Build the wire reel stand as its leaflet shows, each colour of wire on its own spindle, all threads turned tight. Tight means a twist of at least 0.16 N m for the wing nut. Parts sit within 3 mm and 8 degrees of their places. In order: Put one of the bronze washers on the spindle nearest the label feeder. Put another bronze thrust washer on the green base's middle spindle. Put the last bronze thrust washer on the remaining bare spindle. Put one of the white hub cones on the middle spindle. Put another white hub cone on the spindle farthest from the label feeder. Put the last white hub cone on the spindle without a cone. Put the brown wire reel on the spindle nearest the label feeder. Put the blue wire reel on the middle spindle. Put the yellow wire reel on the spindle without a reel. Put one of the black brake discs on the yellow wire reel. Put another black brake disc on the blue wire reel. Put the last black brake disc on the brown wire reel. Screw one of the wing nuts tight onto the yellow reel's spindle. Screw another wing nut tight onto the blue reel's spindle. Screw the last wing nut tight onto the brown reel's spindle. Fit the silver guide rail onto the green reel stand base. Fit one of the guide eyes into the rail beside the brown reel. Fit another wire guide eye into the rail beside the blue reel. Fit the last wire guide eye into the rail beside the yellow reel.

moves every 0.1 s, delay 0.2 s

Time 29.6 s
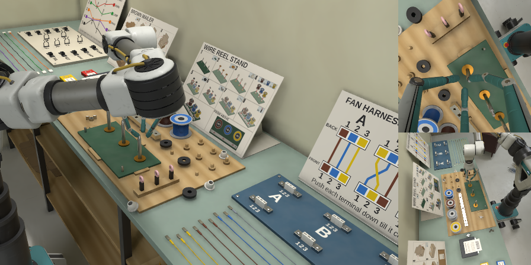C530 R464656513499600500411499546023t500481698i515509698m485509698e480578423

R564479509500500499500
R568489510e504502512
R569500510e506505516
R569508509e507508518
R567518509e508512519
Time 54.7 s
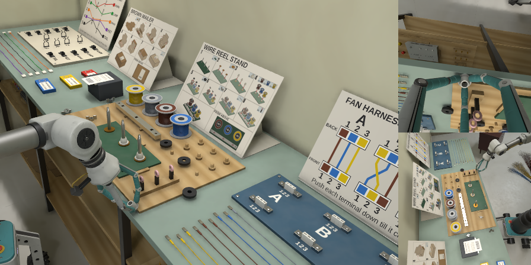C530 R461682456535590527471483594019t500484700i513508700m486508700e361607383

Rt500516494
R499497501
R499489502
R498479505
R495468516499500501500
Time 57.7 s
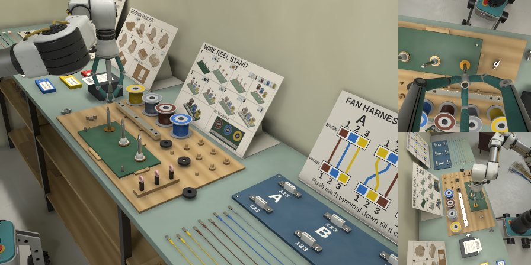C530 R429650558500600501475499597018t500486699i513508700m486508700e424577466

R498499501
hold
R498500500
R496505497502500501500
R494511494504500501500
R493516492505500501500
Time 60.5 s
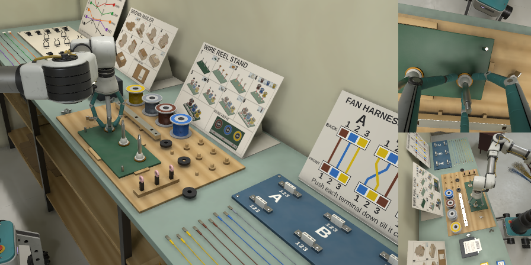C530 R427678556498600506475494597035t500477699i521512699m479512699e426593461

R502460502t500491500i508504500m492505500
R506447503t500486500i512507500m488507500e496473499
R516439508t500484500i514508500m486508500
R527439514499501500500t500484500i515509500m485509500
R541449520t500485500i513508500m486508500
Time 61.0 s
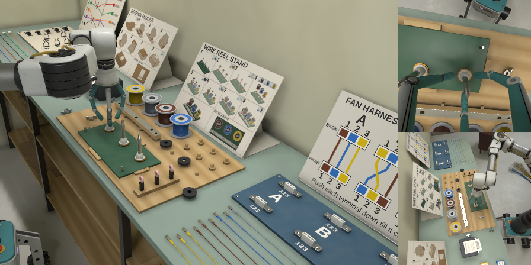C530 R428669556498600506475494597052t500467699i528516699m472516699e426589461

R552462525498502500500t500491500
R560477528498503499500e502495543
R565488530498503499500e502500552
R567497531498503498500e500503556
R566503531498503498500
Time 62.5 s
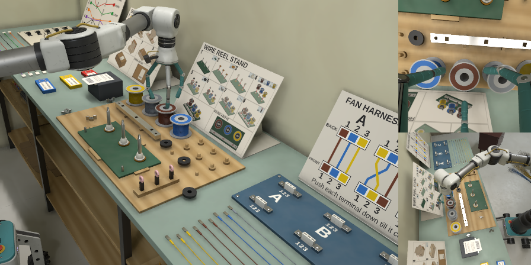C530 R476660578499600500482500598093t500448699i545526699m454526699e423589502

hold
hold
R499508501
R499518501
R499528501e501514503
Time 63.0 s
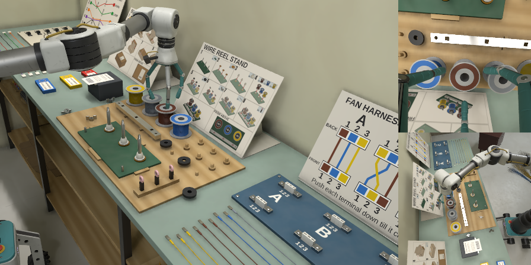C530 R476660578500600500481500598093t500448699i545526699m454526699e423589502

R498532501
R498529501
R498524500t500503500i498498500m503499500
R499516500t500509500i493496500m507496500
R499509500t500512500i490494500m510494500
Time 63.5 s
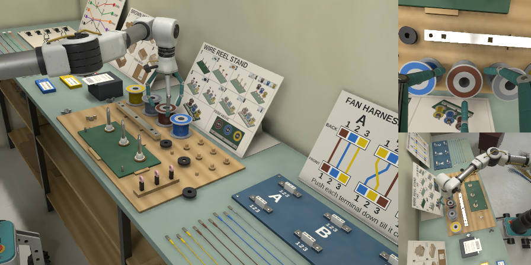C530 R476670579500600500481500598093t500447699i545526699m454526699e423593502

Rt500512500i490494500m510494500
Rt500512500i490494500m510494500
Rt500512500i490494500m510494500
Rt500501500i498499500m502499500
Rt500506498i492495498m508495498
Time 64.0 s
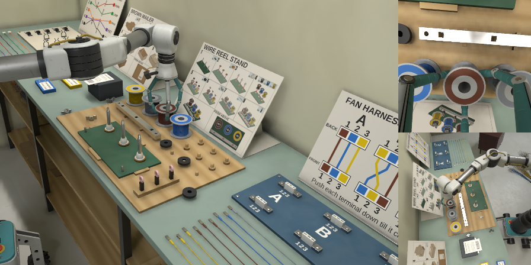C530 R476674579500600500482500598063t500463700i533519699m467519699e423596502

Rt500514495i481489494m518490494
Rt500521494i475486492m525486492
Rt500517496i475486492
R498497500m523486493
R497489499
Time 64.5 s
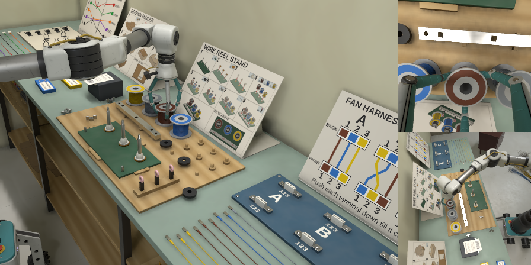C530 R476674579500600501481499598051t500470697i528517699m472517698e424596502

R493478498
R480467492
R464461486e504474464
R450459479
R442460475t500515497m524487492
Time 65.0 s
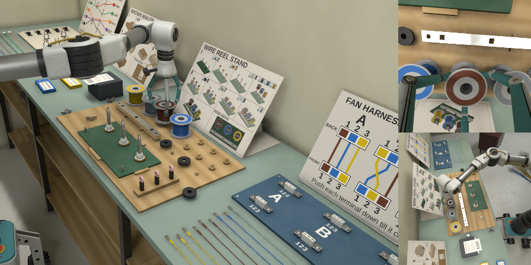C530 R474670578500600500481500598050t500470697i528517699m472516698e424594500

R437461473
R436461473e498477455
R435461473e495474459
R435462474
R436467474
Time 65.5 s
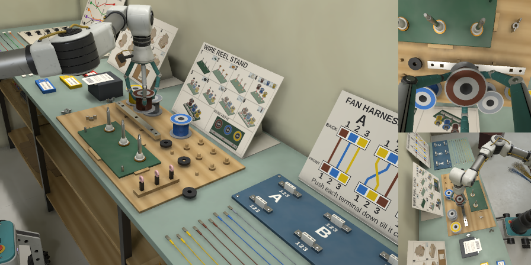C530 R454656569501600501482500598050t500470698i528517699m472516698e425583480

R440474475
R452487480
R465499486
R479505493
Ri475486492m525488493
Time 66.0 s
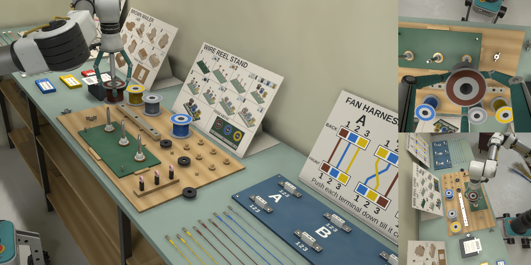C530 R432644558501600501481499598050t500470698i528517699m472516698e423575466

R495501500
hold
hold
hold
R500503499503500501500e500505490
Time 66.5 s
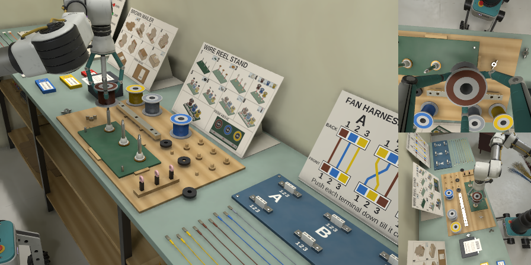C530 R427646556500600500482500598050t500470698i528517699m473517699e423576464

R501508497506500501500e500508482
R501513497
R501515497504500501500
R499516499
R499517501
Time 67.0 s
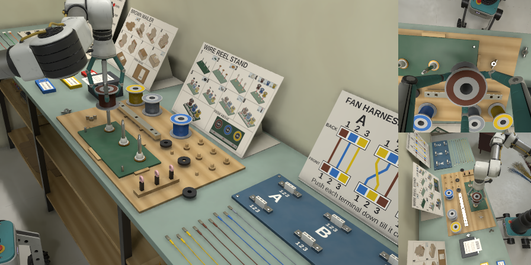C530 R427649556499600505482495598050t500470698i528517699m473517699e423577461

R498520501
R499525501
R498531500t500514497i474487491m525488492
R499534500
R498532500e503517500
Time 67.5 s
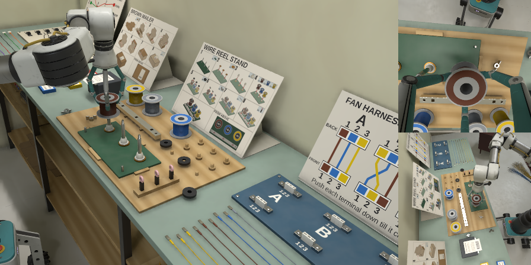C530 R427657556498600506482494598050t500470698i528517699m473517699e424582460

R499526501e502512499
R499520501
R498517500t500510498i480490494m519491494
R499512500t500503500i493496499m507497499
Rt500499500i501500500m499500500
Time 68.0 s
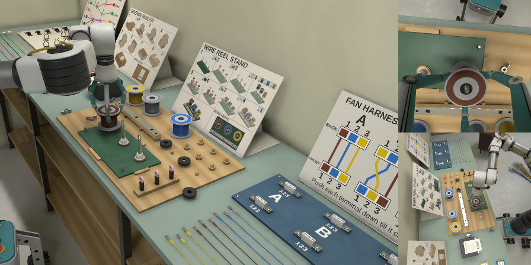C530 R427669556498600506482494598050t500470698i528517699m472517698e425587460

Rt500499500i501501500m499501500
Rt500498500i501501500m499501500
Rt500498500i501501500m498501500
Rt500494500i505502500m495502500
Rt500488501i510505500m490505500
Rt500483501i514507500m486507500
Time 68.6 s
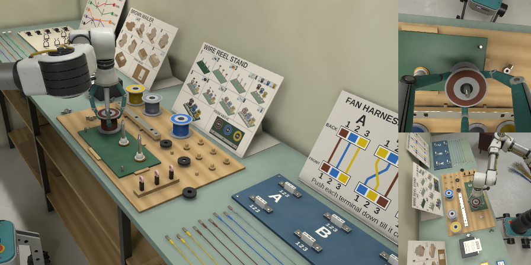C530 R428671556498600506482494598056t500467698i530519699m470518699e426589460

Rt500486501
R498499501m494504501
hold
R498497501
R499489501
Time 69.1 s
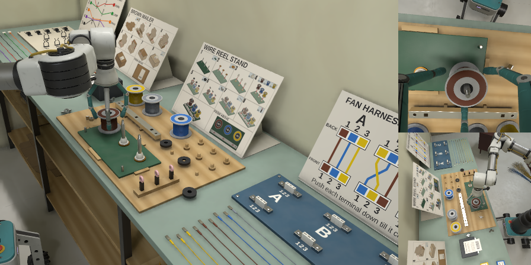C530 R427671556498600506482494598092t500448699i545526699m455526699e426589460

R500477500
R504460500
R511449500e495476500
R530454502499500499500
R549467502
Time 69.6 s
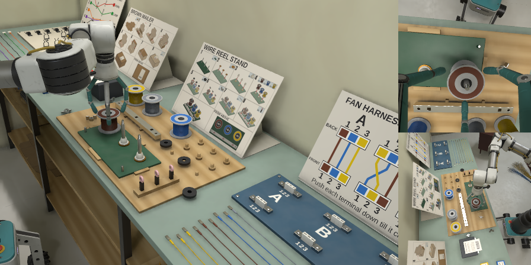C530 R428664556499600506481494598092t500447699i545526699m454527700e425587460

R565483503498500499500
R573494502498500500500
R575499502497500499500e505507529
R576500502e504506532
R576501502498500498500e504506539
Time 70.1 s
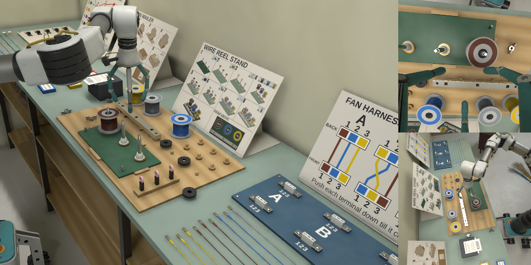C530 R449654557498600504481495598092t500447699i545526699m454527700e425583464

R576502501498500498500e503508544
R573504501498500498500
R568507501498500498500
R552512501
R536515501498500498500
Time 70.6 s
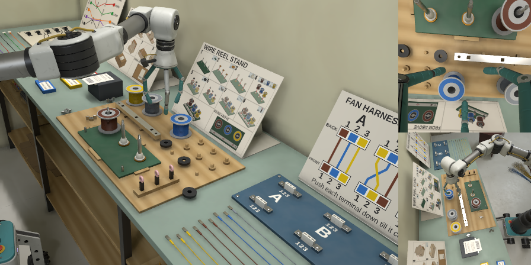C530 R479655558499600502481498598092t500447699i545526699m454527700e426585479

R519512501
hold
hold
R499500500
hold
